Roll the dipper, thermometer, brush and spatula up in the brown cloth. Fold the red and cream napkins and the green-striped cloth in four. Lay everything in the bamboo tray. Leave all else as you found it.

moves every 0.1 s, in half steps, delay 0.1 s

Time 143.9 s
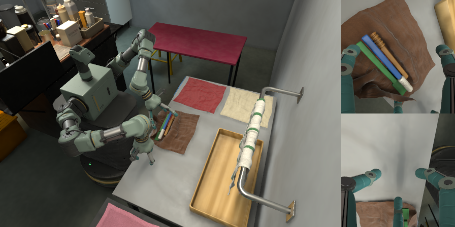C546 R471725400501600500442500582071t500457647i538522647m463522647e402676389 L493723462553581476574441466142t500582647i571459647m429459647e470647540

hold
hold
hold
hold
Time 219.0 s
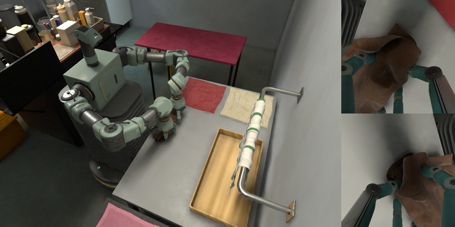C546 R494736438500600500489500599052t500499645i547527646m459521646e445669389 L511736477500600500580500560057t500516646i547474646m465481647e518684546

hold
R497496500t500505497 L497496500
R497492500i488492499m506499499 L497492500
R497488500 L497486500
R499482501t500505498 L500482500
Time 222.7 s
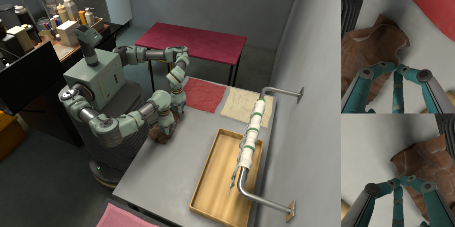C546 R497725436507600497489504599003t500495647i510506647m489506647e443661389 L514725475507600497580496559003t500506647i512493647m492496648e518677546

R499488501499494499500t500495500 Lt500503499m500500498
R497486503497492497500t500494500i503501500m498501500 Lt500503500i500500499m499499499
R497484503497492497500t500497500i502501500m499501500 L499494501t500502500
R497484503497490497500t500494500i505503500m495503500 Lt500503500i502499500m497498500
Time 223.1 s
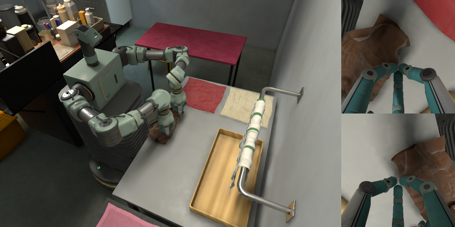C546 R497723436508600496486505599008t500488647i510506647m490506647e443660389 L514725474507600497580496559004t500510647i509495646m492495647e518676545

R497484503497490497500t500498500i502501500m498501500 L500494503
R497484503497490497500t500493500i506503500m494504500 Lt500503500i503498501m497498500
R496484504497490497500t500498500i502501500m498501500 L499494504t500502500i502499500
R496486504497490497500t500493500i506504500m493504500 Lt500503500i503498500m497498500
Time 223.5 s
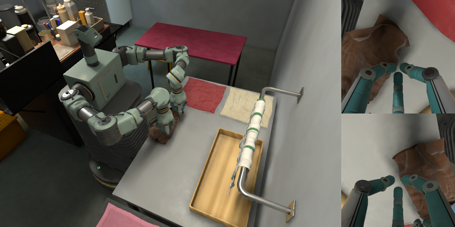C546 R497721437509599495480507598018t500483647i514508647m486508647e442658389 L514725475507600497580496559010t500513647i511494647m489494647e518676546

R496486504497490497500t500498500i502501500m498501500 L499494504i502499500m498499500
R496488504497490497500t500492500i507504500m493504500 L500494503501500501500t500503500i503498500m497498500
R497488506497490497500t500498500i502501500m498501500 L500494503m498499500
R497490506497490497500t500492500i507504500m493504500 L500494503t500503500i503498500m497498500
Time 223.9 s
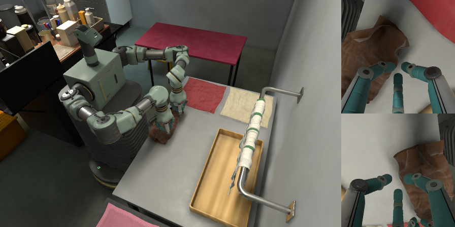C546 R497719437511599494475508597029t500477647i519511647m481511647e442656390 L514724475507600497580496559016t500516647i514492647m486492647e518676546

R496490507497490497500t500499500i502501500m498501500 L499494504i502499500m498499500
R496490507497490497500t500492500i508504500m493504500 L500494506t500503500i503499500m498499500
R496490507496490496500t500499500i502501500m498501500 L500494506i502499500m498499500
R496490507496490496500t500492500i507504500m493504500 L500494506t500503500i503499500m498499500
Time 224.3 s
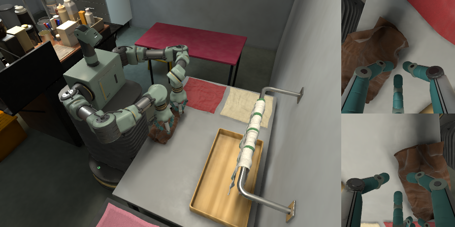C546 R496718438513599493470510595040t500471647i524514647m476514647e442655390 L515724476507600497580496559022t500519647i516491647m484491647e518675546

R496492507497490497500t500499500i502501500m498501500 L500494506i502499500m498499500
R493494507497490497500t500491500i508505500m492504500 L500494506t500503500i503498500m497498500
R495494509497490497500t500499500i502501500m498501500 L500494506
R493494510497490497500t500491500i507505500m492504500 L500492508499500501500t500503500i503498500m497498500
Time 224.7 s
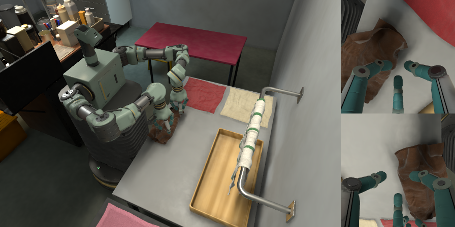C546 R496717439515599492465513593053t500465647i530517647m470517647e442654390 L515723476507600497580496559028t500522647i519489647m481489647e518675547

R495494509496490499500t500499500i501501500m498501500 L500492508
R493494510496490499500t500491500i507504500m492505500 L500492508t500503500i502498500m497498500
R493494510497490497500t500499500i502501500m499501500 L502494507i502499500m498499500
R495494511497490497500t500491500i508504500m493505500 L502494507t500503500i502499500m497499500
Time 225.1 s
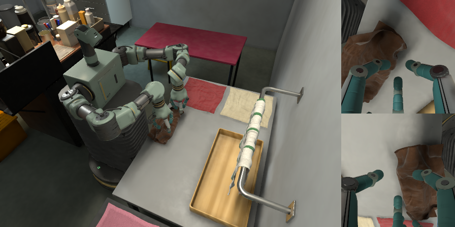C546 R495717440517598491460515590064t500459647i534520647m465520647e442653391 L515722478506600497580497559034t500525647i521487647m478487647e518675548

R495496511497490497500t500499500i502501500m499501500 L502492507i502499500m498499500
R495496511497490497500t500491500i508505500m492505500 L502492510t500503500i503498500m497499500
R493496513497490497500t500499500i502501500m498501500 L502492510501500501500i502499500m498499500
R493496513497490497500t500491500i508505500m492504500 L502492510t500503500i503498500m498498500
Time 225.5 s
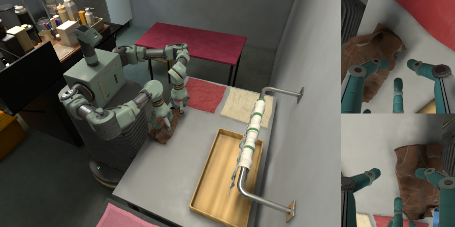C546 R495716442519598490455517588077t500453647i540523647m460523647e442652392 L516721479506600497580497559040t500528647i524486647m476486647e518674549

R493496513497490497500t500498500i502501500m498501500 L502492510i502499500
R492498514497490497500t500491500i508504500m492504500 L502492510t500503500i503498500m497498500
R492498514497490497500t500498499i502501499m497502499 L502494510i502499500m498499500
R492498514496490496500t500492499i507504499m492504499 L502494510t500503500i503498500m497499500
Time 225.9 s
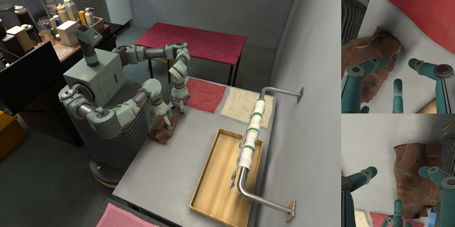C546 R494716444520597490451519585089t500447647i546526647m455526647e442652392 L517721480505600497580497559046t500531647i527484647m474484647e518673551

R492498514496490496500t500497500i503502500m497502500 L503494511i502499500m498499500
R491498516496488496500t500492500i507504500m494504500 L502492513t500503500i503499500m497498500
R489498517494486494500t500495500 L503492514m498499500
R487498526488480492500 L502492513t500503500i502499500m497498500
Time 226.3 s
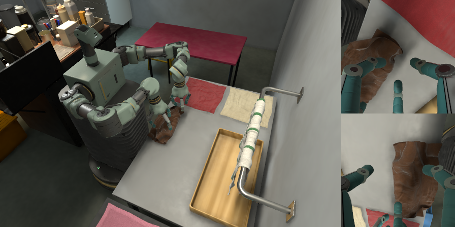C546 R493716446523597489446522581102t500440647i551529647m449530647e443651393 L517720482505600497580497559052t500534647i530483647m471483647e518673552

R481502537483474489500m498501500 L503492511m498499500
R475504556477468486500 L502492513t500503500i502498500m497498500
R468508569476466485500 L503492514m498499500
R462512577474464484500 L505492518501494501500i502499500
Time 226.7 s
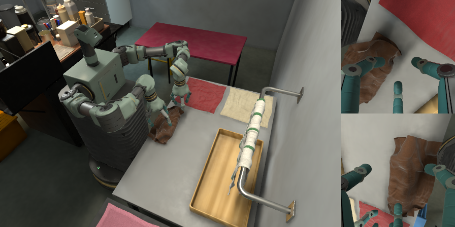C546 R491717452531594484437533570107t500438646i553531647m447531647e446648397 L518719484505600497580497559057t500537647i531482647m468481647e518672554

R458516582474464484500 L508492521502488504500
R460522577474464484500 L509492528502482504500
R459526569476466485500 L511492535502480504500
R465534555477468486500 L515492545502478504500
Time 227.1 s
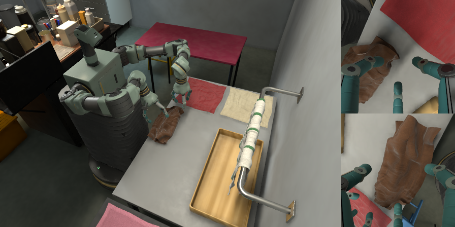C546 R485720465543588478428548551107t500438646i553531647m447531647e453644410 L519718487503600498577498564060t500538647i533481647m467481647e518672557

R468542539481474488500 L515490551502478504500
R477556522487482490500 L517490549502480504500
R485566510493490496500 L515492545500482503500
R494564500 L512492534501486501500
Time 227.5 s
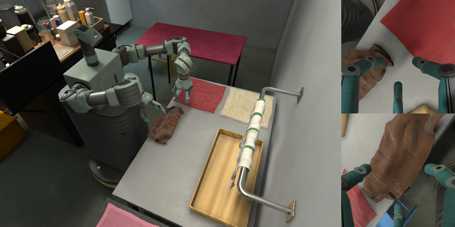C546 R481727471552582476426557535107t500438646i553531647m447531647e460644424 L522717495501600499569500573060t500538647i533481647m467481647e518672563

R500552497 L508494527501488501500
R503532497
hold
R499504499
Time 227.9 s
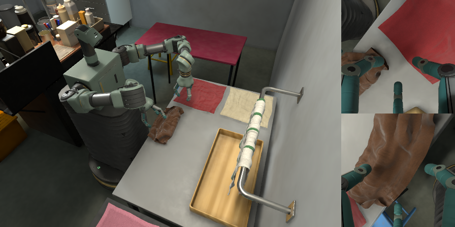C546 R481735471552582476425557534107t500438646i553531647m447531647e464650427 L524717499500600500564500577060t500538647i533481647m467481647e517672568

hold
hold
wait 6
R507500496
R515500493e495500487
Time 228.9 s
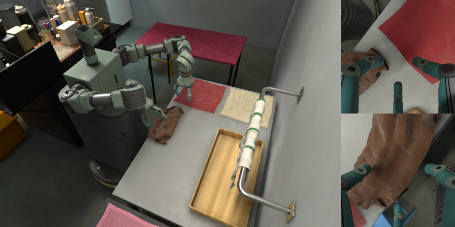C546 R481736471552582476425557534107t500438646i553531647m447531647e464651427 L524717500500600500564500577060t500538647i533481647m467481647e517671568

R518500490e494500483
R515498490e494498486
R510492493
R507486496
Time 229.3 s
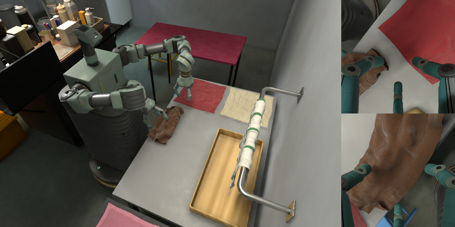C546 R484736469552582476425557534107t500438646i553531647m447531647e464651426 L524717500500600500564500577060t500538647i533481647m467481647e517672568

R507480496
R507480496
R511482494
R513488493
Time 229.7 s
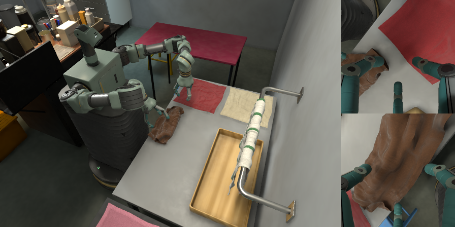C546 R485733469552582476425557534108t500438646i554531647m447531647e462649424 L524717500500600500564500577060t500538647i533481647m467481647e517671568

R517492491
R518496490
R519496488
R519498488
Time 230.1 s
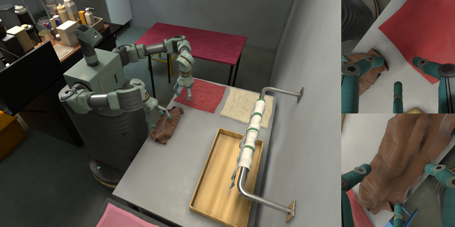C546 R488732467552582476425557534108t500438646i554531647m447531647e461648422 L524717500500600500564500577060t500538647i533481647m467481647e517671568

R519498488
R519498488
R518496490
R517496491
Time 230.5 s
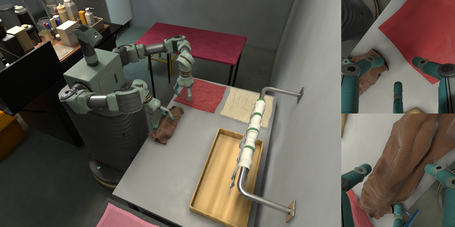C546 R492733466552582476425557534108t500438646i554531647m447531647e461649420 L524717500500600500564500577060t500538647i533481647m467481647e517671568

hold
hold
hold
hold
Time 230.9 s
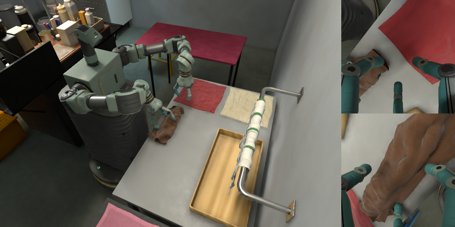C546 R494732465552582476425557534108t500438646i554531647m447531647e460649419 L524717500500600500564500577060t500538647i533481647m467481647e517671568

hold
hold
hold
R497498497
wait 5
R494496500 L497496497t500499500i499500500
R492496503 Lm501501500
R486494503 L494496497t500496499i495503499m505503499
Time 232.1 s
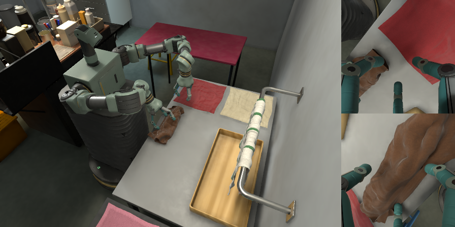C546 R494732465552582476425557534108t500438646i554531647m447531647e460649418 L524717500500600500564500577060t500538647i533481647m467481647e517671568

R483494506 L494496497t500496500i497502500m503502500
R479492505 L490494496t500497499i496502499m504502499
R476492505 L487494493500498500500t500495499i494504498m506503498
R473492505 L483494492t500499500i499500500m501500500
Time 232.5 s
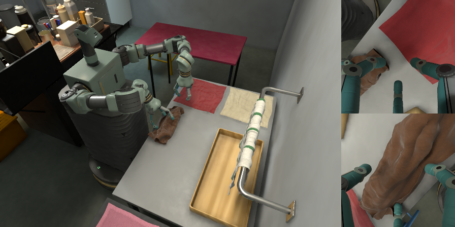C546 R492732465552582476425557534108t500438646i554531647m447531647e460649419 L523717499500600500564500577052t500534646i529483646m471483646e517671568

R470492505 L480496489t500497499i496502499m504502499
R472492504 L476498488t500499501i500500501m500500501
R470494502 L474498487t500497501i497502501m503502501
R470494499 L470498485500498500500t500497501
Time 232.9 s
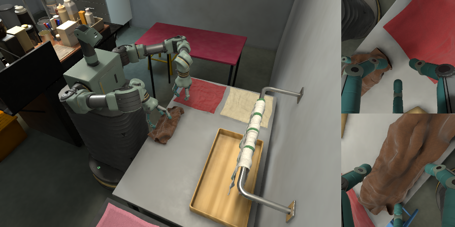C546 R488731466552582476425557534108t500438646i554531647m447531647e460648420 L521716498500600500563500578045t500531646i526485646m474485646e517671566

R469494498 L467498482t500496500i497502500m503502500
R469494498 L454500476500496500500t500497499i497502499m503502499
R470494497 L440502468500494500500t500494498i492504497m508505497
R472494495 L427508461500492500500t500499500i498501500m502501500
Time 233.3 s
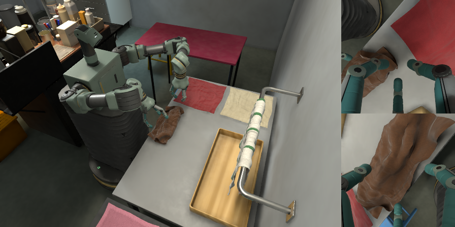C546 R483730466552582476425557534108t500438646i554531647m447531647e460647421 L516716495500600500562500578038t500527646i523487646m477486646e518672564

R472494492 L421516458500492500500t500497499i496502499m504502499
R474494492 L431524465500494500500t500502502i503498502m497498502
R477494492 L446528473t500501501
R483494492 L464530485
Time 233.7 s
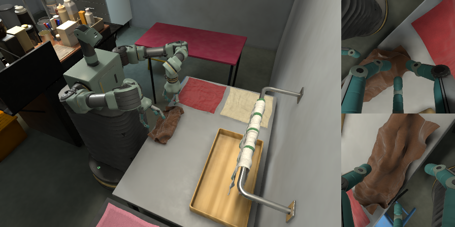C546 R479730465552582476425557534108t500438646i554531647m447531647e460646421 L505719489500600500559500581030t500524646i519489645m480489645e518675556

R487496493 L479528491
L487520496
hold
L496502499
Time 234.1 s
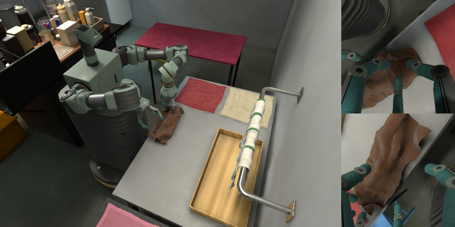C546 R477729464552582476425557534108t500438646i554531647m447531647e459645420 L500724487500600500559500581035t500526647i522487647m478487647e518679553

R497498500
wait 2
L496498502
L493500504
L487502507
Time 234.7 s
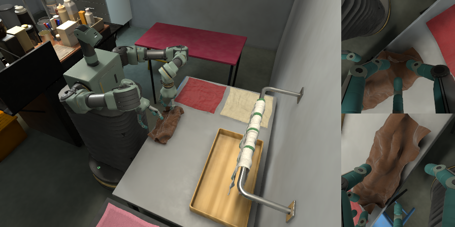C546 R477729464552582476425557534108t500438646i554531647m447531647e459645420 L500724487500600500559500581035t500526647i522487647m478487647e518680553

L486506509
L485510510
L486514509
L489516506
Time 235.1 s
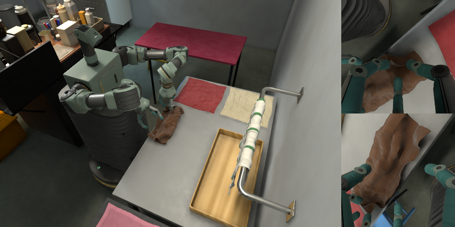C546 R477729464552582476425557534108t500438646i554531647m447531647e459645420 L498726488500600500559500581035t500526647i522487647m478487647e518681553

L490518504
L493520502
L494520500
L497516500
